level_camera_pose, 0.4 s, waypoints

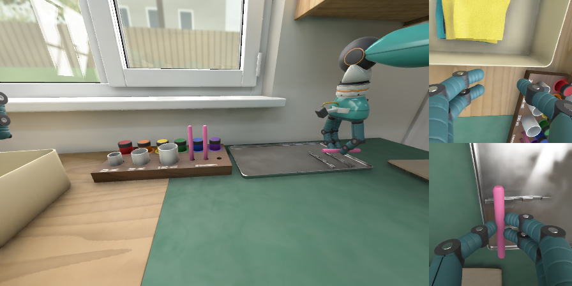R 366 169 384, 15 99 2, -12 -1 99, 7, tips 0 -13 146, 12 12 146, -12 11 147. L -329 70 183, -3 98 17, -20 -18 96, 42, tips 0 30 145, 12 -29 147, -12 -29 147. Base. Head -12 22. Camera 233, 0 37 93, 100 0 0
R592542346515599502488499599007t500500500i500500500m500500500 L418517296497598517480482596042t500500500i500500500m500500500 B500500500 E500500

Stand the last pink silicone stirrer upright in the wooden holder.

R585538346502600503498497600000t500507497i500495498m500495498 Li500499500 E500501
